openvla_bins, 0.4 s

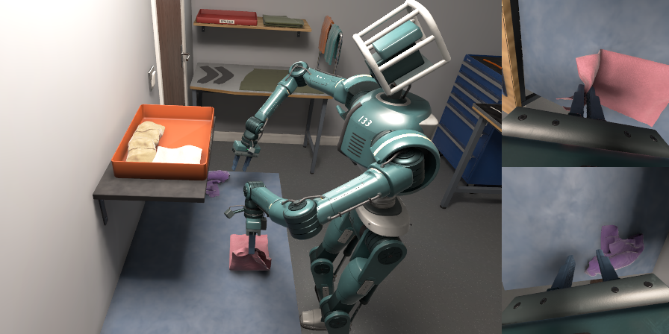R -51 4 1602, -32 84 45, -89 -9 -46, 40. L 2 281 1242, -5 98 21, -3 -22 98, 7. Base. Camera 1028, 6 -83 -56

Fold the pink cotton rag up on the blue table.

128 128 128 128 128 128 94 127 111 142 109 127 128 18 128 128 128
